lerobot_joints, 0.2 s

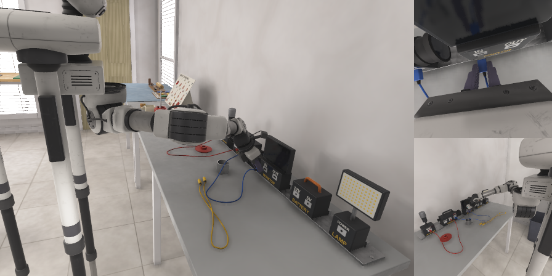R joints 63 100 -103 112 -117 54 62, 822 -72 62, 57 -1 -82, -1 -100 1, 19. Torso joints 687. Base. Camera 250 -881 540, 35 87 -35, 93 -35 7
{"j1.pos": 62.7, "j2.pos": 100.0, "j3.pos": -103.2, "j4.pos": 111.6, "j5.pos": -116.8, "j6.pos": 53.9, "j7.pos": 61.6, "grip.pos": 17, "t1.pos": 686.6, "forward.pos": 0.0, "left.pos": 0.0, "turn_left.pos": 0.0}

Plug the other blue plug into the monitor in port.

{"j1.pos": 62.4, "j2.pos": 99.7, "j3.pos": -103.2, "j4.pos": 110.9, "j5.pos": -116.9, "j6.pos": 53.5, "j7.pos": 61.1, "grip.pos": 0, "t1.pos": 686.6, "forward.pos": 0.2, "left.pos": 0.0, "turn_left.pos": 0.0}
